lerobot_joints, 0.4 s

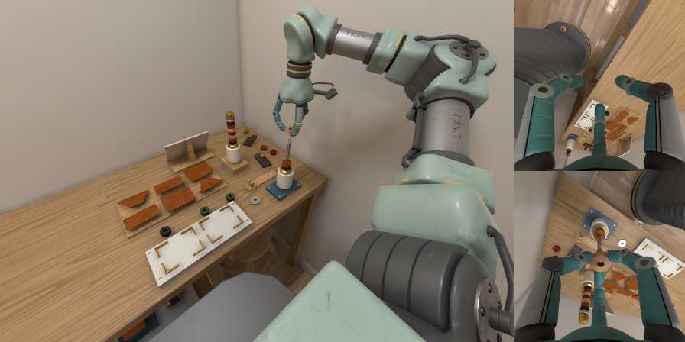R joints 139 66 -127 95 -112 120 72, 431 -459 262, 0 0 -100, 0 100 0, 26, tips 0 -19 146, 19 11 146, -19 11 146. L joints 113 63 -68 134 -108 144 85, 278 281 302, 0 0 -100, 50 87 0, 55, tips 0 36 146, 31 -18 146, -31 -17 146. Torso joints 364. Base. Head -39 42. Camera 90 -53 555, 58 -47 -67, -63 -78 0
{"right_j1.pos": 139.3, "right_j2.pos": 66.4, "right_j3.pos": -127.3, "right_j4.pos": 94.7, "right_j5.pos": -112.5, "right_j6.pos": 120.2, "right_j7.pos": 72.3, "right_grip.pos": 18, "right_thumb_x.pos": 0.0, "right_thumb_y.pos": -19.1, "right_thumb_z.pos": 145.8, "right_index_x.pos": 19.0, "right_index_y.pos": 10.9, "right_index_z.pos": 146.0, "right_middle_x.pos": -18.8, "right_middle_y.pos": 10.5, "right_middle_z.pos": 145.8, "left_j1.pos": 112.7, "left_j2.pos": 62.5, "left_j3.pos": -67.5, "left_j4.pos": 134.3, "left_j5.pos": -107.6, "left_j6.pos": 144.0, "left_j7.pos": 84.7, "left_grip.pos": 39, "left_thumb_x.pos": 0.0, "left_thumb_y.pos": 35.7, "left_thumb_z.pos": 146.2, "left_index_x.pos": 30.8, "left_index_y.pos": -18.0, "left_index_z.pos": 146.3, "left_middle_x.pos": -31.0, "left_middle_y.pos": -17.2, "left_middle_z.pos": 146.0, "t1.pos": 363.8, "forward.pos": 0.0, "left.pos": 0.0, "turn_left.pos": 0.0, "pan.pos": -38.7, "tilt.pos": 41.8}

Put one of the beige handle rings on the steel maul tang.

{"right_j1.pos": 136.3, "right_j2.pos": 68.2, "right_j3.pos": -126.6, "right_j4.pos": 97.3, "right_j5.pos": -113.2, "right_j6.pos": 116.9, "right_j7.pos": 75.3, "right_grip.pos": 8, "right_thumb_x.pos": 0.0, "right_thumb_y.pos": -7.2, "right_thumb_z.pos": 140.2, "right_index_x.pos": 1.9, "right_index_y.pos": 1.2, "right_index_z.pos": 137.0, "right_middle_x.pos": -2.0, "right_middle_y.pos": 3.1, "right_middle_z.pos": 137.7, "left_j1.pos": 112.7, "left_j2.pos": 62.5, "left_j3.pos": -67.5, "left_j4.pos": 134.4, "left_j5.pos": -107.5, "left_j6.pos": 144.0, "left_j7.pos": 84.7, "left_grip.pos": 39, "left_thumb_x.pos": 0.0, "left_thumb_y.pos": 35.8, "left_thumb_z.pos": 146.2, "left_index_x.pos": 30.8, "left_index_y.pos": -18.1, "left_index_z.pos": 146.2, "left_middle_x.pos": -31.1, "left_middle_y.pos": -17.3, "left_middle_z.pos": 146.0, "t1.pos": 363.8, "forward.pos": 0.0, "left.pos": 0.0, "turn_left.pos": 0.0, "pan.pos": -38.7, "tilt.pos": 41.8}
